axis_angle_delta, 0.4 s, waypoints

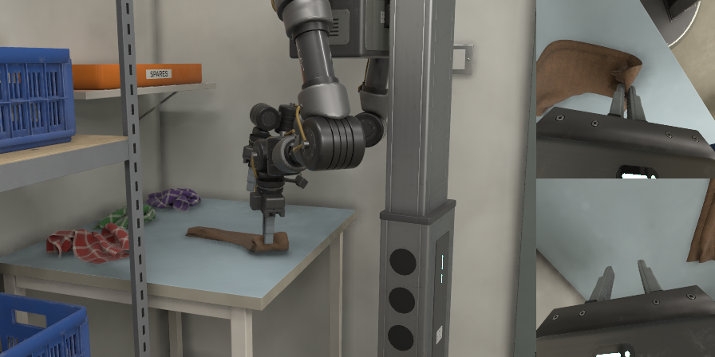R 424 -127 881, 17 3 -98, -16 99 0, 42. L 200 163 824, 11 -8 -99, -70 70 -14, 7. Base. Camera -557 1397 1236, 51 -84 -18, -85 -52 -1

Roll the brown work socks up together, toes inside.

right position: 0.0 0.0 0.0
left position: 1.9 -2.0 1.2; rotation: 0.64 0.76 0.00 17.5; gripper: 0.6
base: 0.0 0.0 0.0
